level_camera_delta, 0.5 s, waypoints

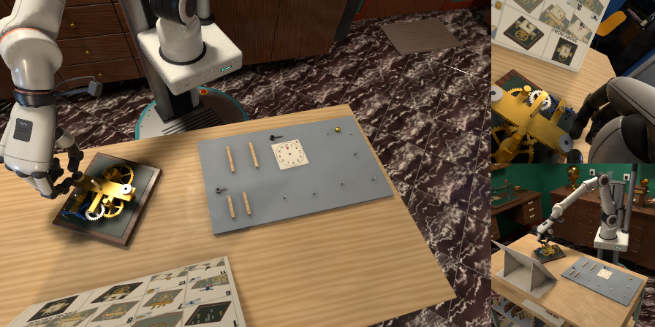R -386 595 282, 1 100 -1, -24 -1 -97, 3, tips 19 48 154, 28 82 155, 9 63 108, -14 57 97, -30 56 86. Base. Camera 661, 4 87 49, 100 -5 0

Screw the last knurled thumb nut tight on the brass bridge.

R502499500500499501513t503491501i499509502m500500499r500500499l500500500 B500500500
